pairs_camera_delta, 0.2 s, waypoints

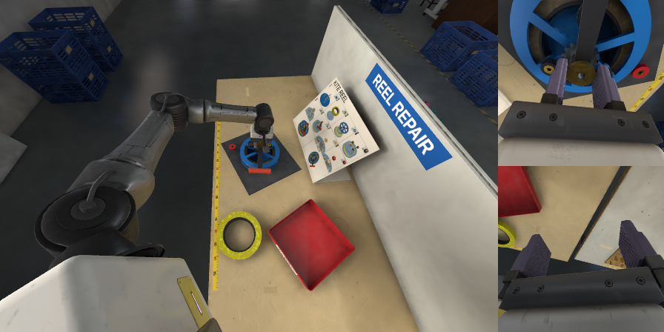R 398 353 237, 0 49 87, 61 69 -39, 94. L 55 -105 789, 0 49 87, -100 -5 2, 36. Head 52 60. Camera 742, 0 -49 -87

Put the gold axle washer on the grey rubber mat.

L: position x=+0 y=+0 z=+0 grip=-36 | head pan=-0.2 tilt=+0.0
